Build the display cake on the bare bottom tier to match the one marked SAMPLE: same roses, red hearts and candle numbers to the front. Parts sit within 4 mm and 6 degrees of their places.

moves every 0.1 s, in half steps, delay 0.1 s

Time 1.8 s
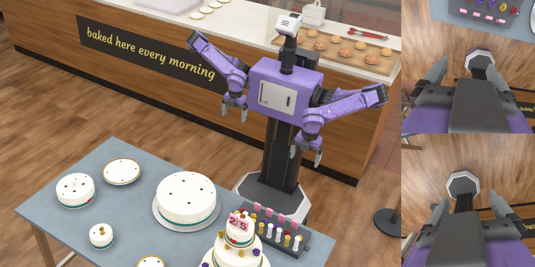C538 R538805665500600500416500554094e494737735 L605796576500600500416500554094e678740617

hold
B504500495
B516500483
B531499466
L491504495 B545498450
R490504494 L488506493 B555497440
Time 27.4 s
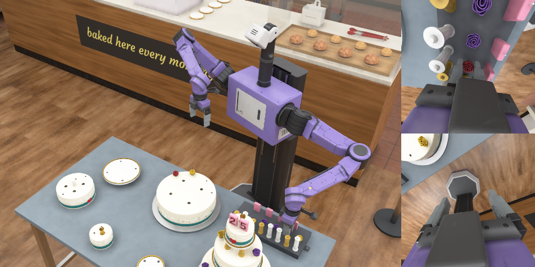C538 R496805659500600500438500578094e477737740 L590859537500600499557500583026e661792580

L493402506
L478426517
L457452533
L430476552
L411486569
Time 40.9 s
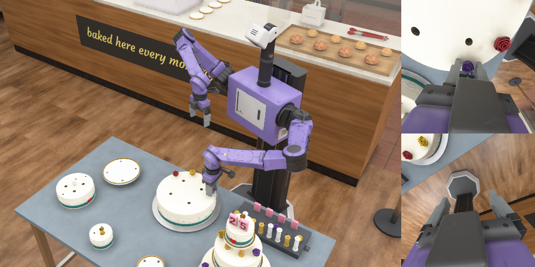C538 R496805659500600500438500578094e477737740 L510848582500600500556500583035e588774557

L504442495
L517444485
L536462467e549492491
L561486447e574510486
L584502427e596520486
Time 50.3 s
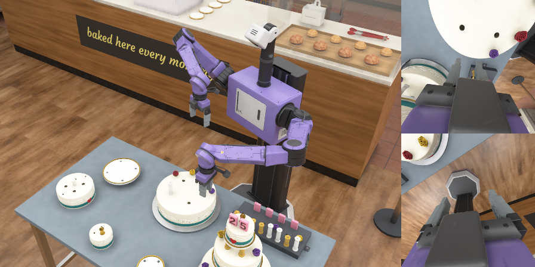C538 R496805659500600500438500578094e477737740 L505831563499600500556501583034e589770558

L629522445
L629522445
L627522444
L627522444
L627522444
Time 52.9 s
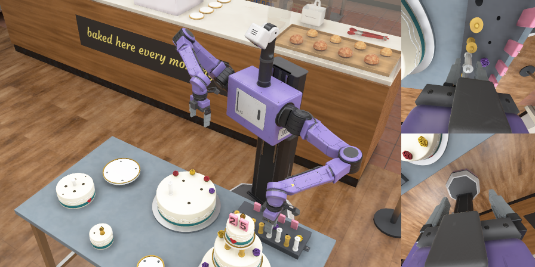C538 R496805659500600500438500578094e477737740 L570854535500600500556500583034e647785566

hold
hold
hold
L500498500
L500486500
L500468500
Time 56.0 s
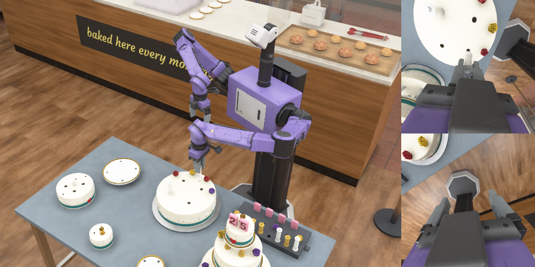C538 R496805659500600500438500578094e477737740 L491820592501600500556500583021e568764569

L421514555e425512555
L448518536
L471522519
L490516505
hold
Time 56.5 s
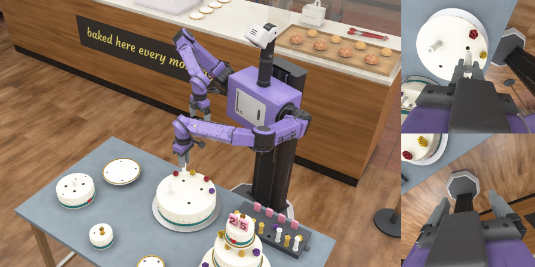C538 R496805660500600500438500578094e477737740 L478824602500600499556500583021e558766576

hold
hold
hold
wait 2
L498512499
L498522499
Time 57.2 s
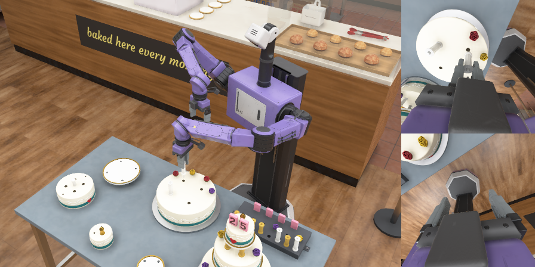C538 R496805659500600500438500578094e477737740 L478825602500600499556501583021e558767576

L498532499
L501532498
L500532500
L500534500
L500534500
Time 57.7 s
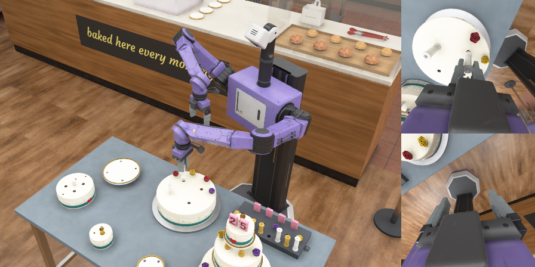C538 R496805659500600500438500578094e477737740 L477831602500600499556501583021e557769576

L500530500e500522496
L500520500e499514497
Le501508498
hold
hold
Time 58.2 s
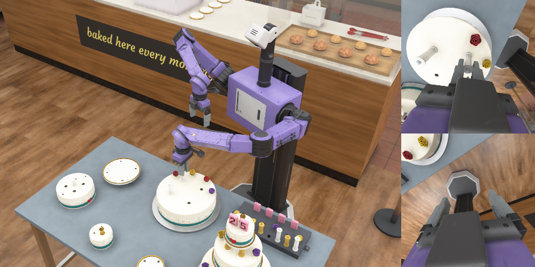C538 R496805659500600500438500578094e477737740 L477836602500600499556501583021e557772576

hold
L501500498503500499510
hold
hold
hold
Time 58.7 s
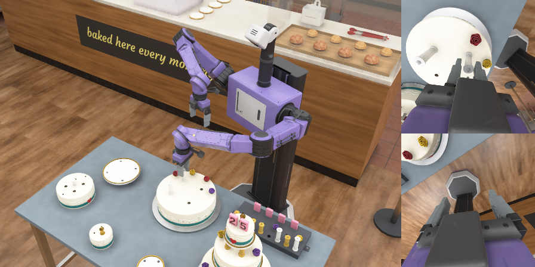C538 R496805659500600500438500578094e477737740 L478836601500600500556500583031e557772576

L501498503
L499486502
L500470500
L501446498
L508436497498500499503e509472499
L523444485
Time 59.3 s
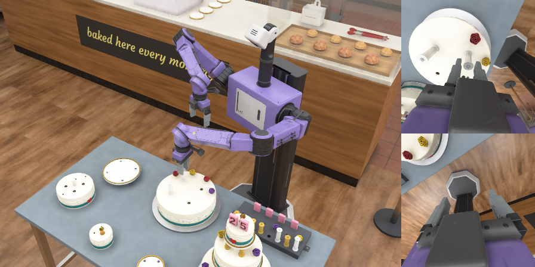C538 R496805659500600500438500578094e477737740 L478831601500600500556500583033e558768576

L541468471
L567492449
L587508435e587504437
L602516426
L609518422
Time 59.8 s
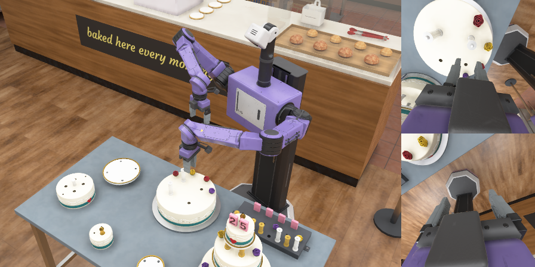C538 R496805659500600500438500578094e477737740 L489826593500600500556500583034e572767566

L610520420
L611520423e618518456
L609520422e621526463
L612520421e620528473
L610520420e622524483
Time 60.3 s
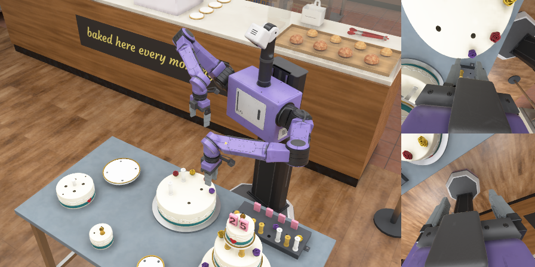C538 R496805659500600500438500578094e477737740 L513830576499600500556500583034e597771556

L610520420e623526492
L610520420e618530500
L610520420
L610520420
L610520420
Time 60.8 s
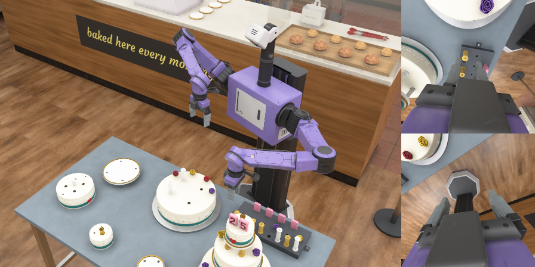C538 R496805659500600500438500578094e477737740 L534834561500600500556500583034e618776556

L612520421
L612518421
L610518420
L610518420
L604520425
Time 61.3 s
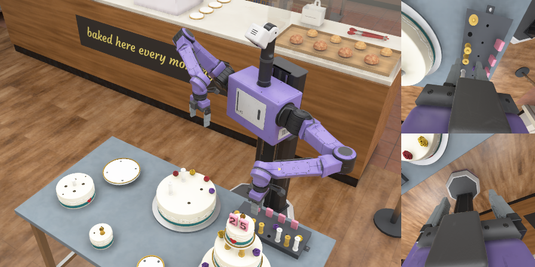C538 R497805659500600500438500578094e477737740 L560838542500600500556500583034e643782564

L598518431
L577514446
L554508461
L528504479
L513502490
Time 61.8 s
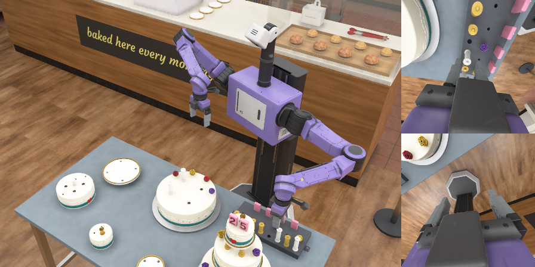C538 R497805659500600500438500578094e477737740 L577841530500600500556500583034e651786570

hold
hold
hold
L499512502
L499524502
L499546502
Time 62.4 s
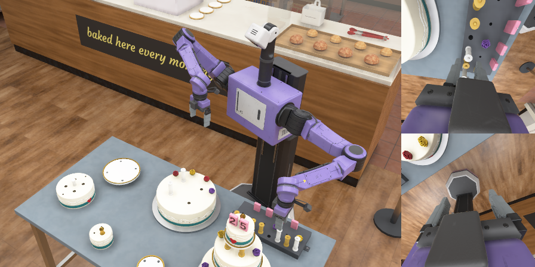C538 R496805659500600500438500578094e477737740 L578842529500600500556500583034e652786570

L497556501499500502500
L500556500
L500544500
L502526501
hold
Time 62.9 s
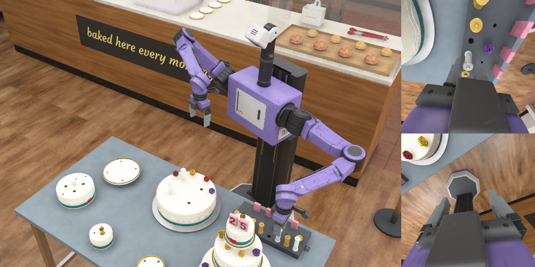C538 R496805659500600500438500578094e477737740 L578853529500600500556500583034e651786570

hold
L500500500500500500465
hold
hold
hold
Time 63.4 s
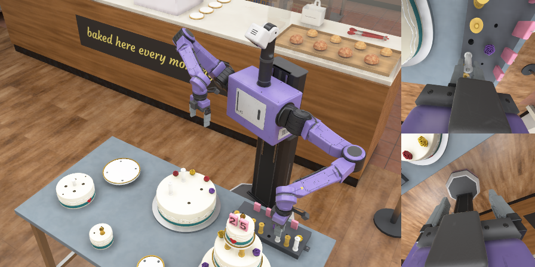C538 R496805659500600500438500578094e477737740 L578853530500600500556500583022e651786570

L500498500
L500484500
L500466500
L500432500
L499406502
L495396502
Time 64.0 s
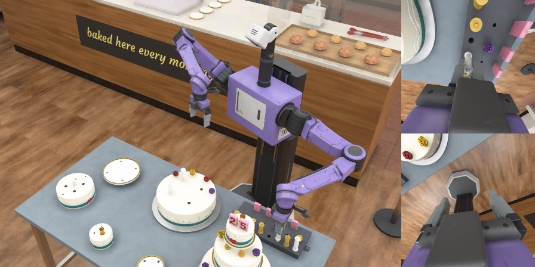C538 R496805659500600500438500578094e477737740 L578849529500600500556500583021e652786570

L487404506
L465426514
L434448526
L406468539
L386478546
